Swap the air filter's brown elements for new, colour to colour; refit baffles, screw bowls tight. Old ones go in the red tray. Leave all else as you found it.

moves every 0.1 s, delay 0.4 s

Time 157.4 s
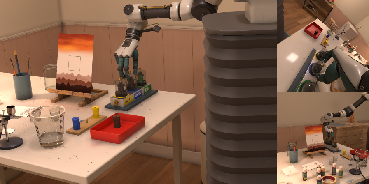C517 R484619695501600501438501421048t516515624i524578626m506578626r490542556l478542551e561552673

R499498498500538501500r500500501l500500501
R499498498500539500500t499500500r500500502l500500502
R499499499500539500500i499500500m501500500l500500503
R500499499500542500500r500500502l501498505
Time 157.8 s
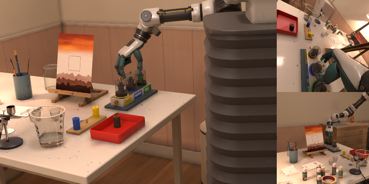C517 R484618694501600500404501471049t516515624i524579626m506578626r490541558l478541552e579554674

R500499499501546500500r500500502l501498503
R499499499501551499500i500499500r500500502l501499503
R499500499500554499500r500500502
R499500499500555499500r500500502l500500502
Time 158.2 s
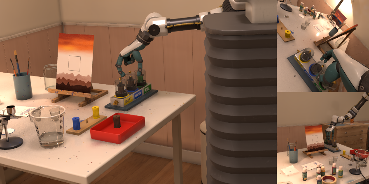C517 R484618694500600499404500527049t516515624i524579626m506578626r490541560l478541554e584561665

R500499499501556499500r500500502
R500499499501556499500r500500502
R500499498500556499500
R500498498500551499500r500499501
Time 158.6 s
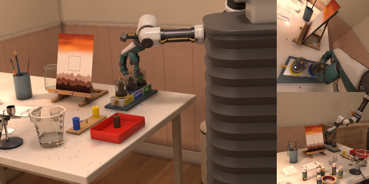C517 R484618694499600499446500584049t516515624i524578626m506578626r490541563l479539558e575570650

R500498498500532498500
hold
hold
hold
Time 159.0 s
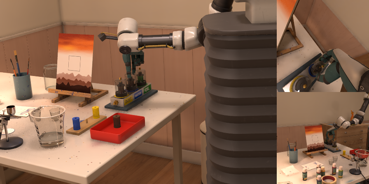C517 R484618694499600500524500597049t516515624i524578626m506578626r490541565l478539560e554570640

R501498499500498500500t499505500i500494500m500494500
R501498499500493500500
R501498499500476500500t500505500i500493499m500494499
R500498499500459500500i500497499m500498499
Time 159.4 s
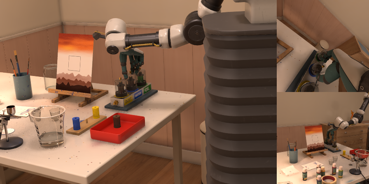C517 R484618694500600500550500587049t516515624i524578626m506578626r490540566l478539560e545566639

R501498499500451500500t501511498i499494498m500495498r500500498l501500498
R501498499500450501500t501519496i499491498m500491497r500500497
R501498498500449501500t501520496i499489498m500490497r500500497l501500497
R500498499500449500500t500520496i499488498r500500497
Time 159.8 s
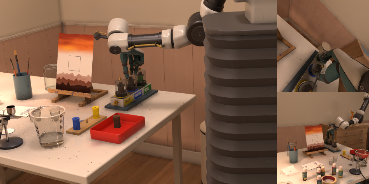C517 R484618694501600500528500596042t515517624i524574626m506574626r490540566l478539560e555570640

R500498499500449500500m500489497r500500497l501500497
R500498499499450500500r500500497
R501498499499453500500r500500497l500500498
R501498498499456501500r500501497l500500498
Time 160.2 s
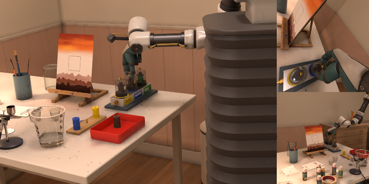C517 R484618694500600500455500589040t516519624i524574625m506574625r490540563l479539557e574570649

R501498498499459501500
R501498499499461500500r500501498l500501498
R501498499500463499500
R501498499500463499500
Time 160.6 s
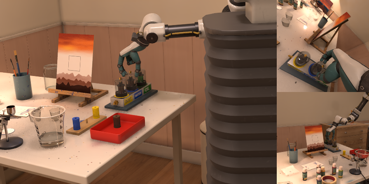C517 R484618694501600500411500545039t515519624i524574625m507574625r490540560l479539554e583564661

R501498499499462500500t502519496r499501499l500501499
R501498500499461500500
R501498500500459499500
R500497499500457500500t502520496r500502499l500501499
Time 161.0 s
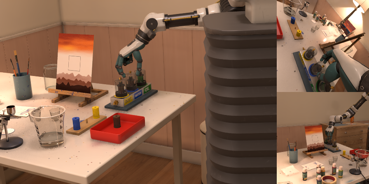C517 R484618694500600501401500488039t514519624i524573625m507574625r490541557l479540552e582556672

R500496499500465500500
R500494498500476500500
R501495498500488500500
hold
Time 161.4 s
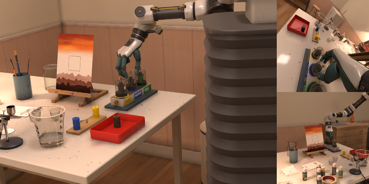C517 R484618694500600500423500436039t515519624i524573625m507574625r490542556l478541551e568552674

hold
hold
R501488500500507500500
R501478500500513500500
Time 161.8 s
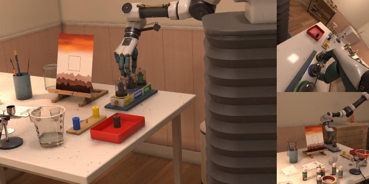C517 R484617694499600500453499412039t515519624i524573625m507573625r490543555l478542551e555550672

R501471500501516500500
R501471498500516500500t503520495i498489498m499490497
R502471497500516500500
R503473493500516500500
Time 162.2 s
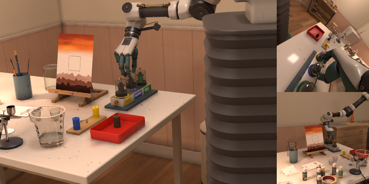C517 R484616694500600500450499414039t515519624i524573625m507573625r490543555l478542551e557550673

R505478484500516500500
R508487473499516500500
R512499462499516500500
R515509456500516500500
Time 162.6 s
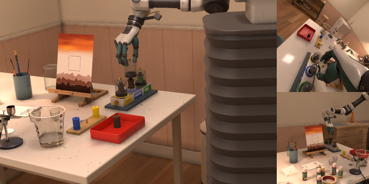C517 R484604694500600500431500428039t516519624i524573625m506573625r490543555l478542551e570546680

R515518455500516500500
R513525457500516500500
R511532462500516500500t500520496
R509536470500516500500
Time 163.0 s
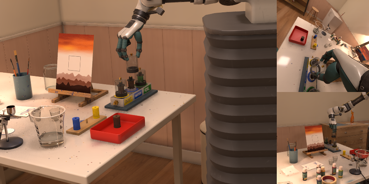C517 R487599684500600500416500446039t516519624i524573626m506573625r490543555l478542551e584541684

R507539479500516500500
R504539487500516500500
R502532494501516500500
R500523498501516500500
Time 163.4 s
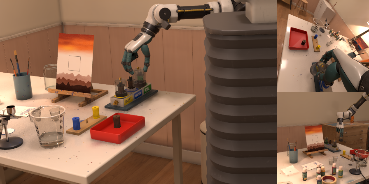C517 R493612664500600500405500470039t516519624i524573625m506573625r490543555l478542551e595561663

R499515499500515500500
R499510499500515500500
R500504499501509500500
hold
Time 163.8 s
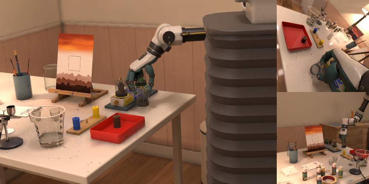C517 R494627660500600500400500494039t515519624i524573625m506573625r490543555l478542551e596570645

hold
hold
hold
R499499499
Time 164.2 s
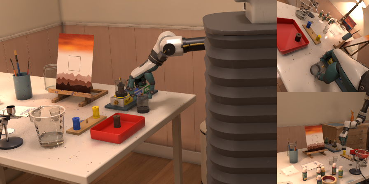C517 R494631660500600500401500511039t515519624i524573625m506573625r490543555l478542551e595572640

R498499500
R498499500
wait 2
R499499499500501500500t501516497i499491498m501493498
R499499499500502500500t500506499i499497499m500497499
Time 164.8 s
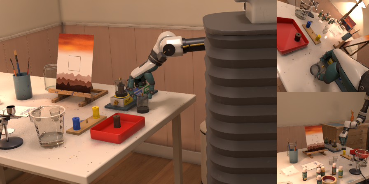C517 R494631660500600500401500510039t515519624i524573625m506573625r490543555l478542551e595572640

R500499499500501500500t500499500i500501500m500501500
R500497499500499500500t500497500i500503500m499503500
R500488499t500496500i500505500m500505500
R500478499
R500473499i500503500r500499502l500499501
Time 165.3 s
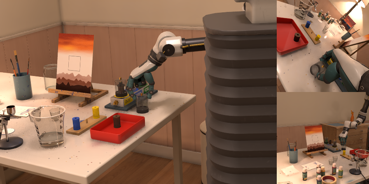C517 R493631660500600500401500512041t515518624i524574625m506573625r490543555l478542551e595572640

R499470501r500496504l501497503
R496470509500501500500t500501500r500499505l500499504
R493472520500503500500r500499503l501499503
R488476533500503500500r500501505l501499506
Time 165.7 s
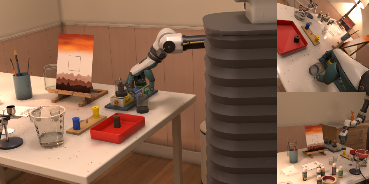C517 R494627660500600500401500511049t515514624i524578625m506578625r490543555l478542551e596572642

R485482543500503500500
R483488549500503500500
R483492549500503500500r500500502
R484495543500503500500
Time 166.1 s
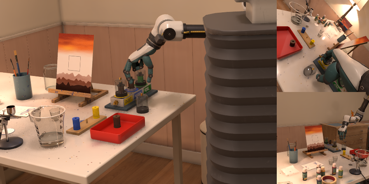C517 R492613666500600500401500514050t515514624i524579625m506579625r490541561l478540555e595565656

R488497534501502500500r500499501
R493498520501501500500r500499501
hold
hold
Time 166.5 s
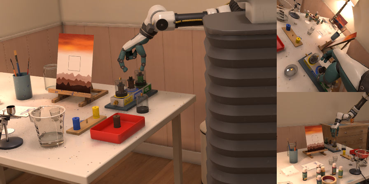C517 R487609685500600499401500517050t515515624i524579625m506579625r490541565l479539559e590557668

hold
hold
hold
hold
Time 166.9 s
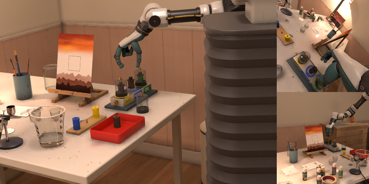C517 R484609695500600500402500519050t515515624i524579625m506579625r490540566l479539559e586555672

hold
R501499498
hold
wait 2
R500507499t500512500i500488500m501488500
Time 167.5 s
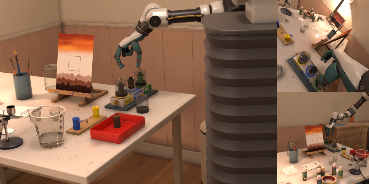C517 R484609694500600500402500519050t515515624i524579625m506579625r490540566l479539559e586555672

R500516499
R500520499t500511500i500488500m500489500
R500519499t500503500i500495500
R500516499t500503500
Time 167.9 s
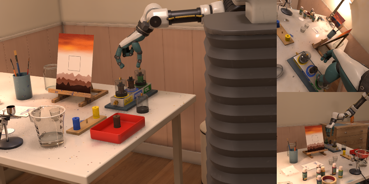C517 R484609694500600500402500519049t515515624i524579625m506578625r490540566l479539559e586555672

R500512498i500498499m500498499
R500506499t501509498i499495499m500495499r500500498l500501498
Rt500501500i500501500m500501500r500500501l500501500
Ri500502501m500502501r500500501l500500501
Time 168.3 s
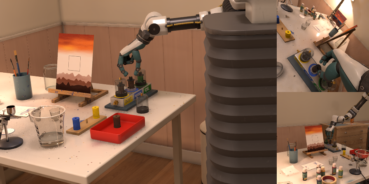C517 R484619694500600500402500519024t515527624i524565626m506565625r490540566l479539559e584560666

Rr500500501
hold
hold
R500498499
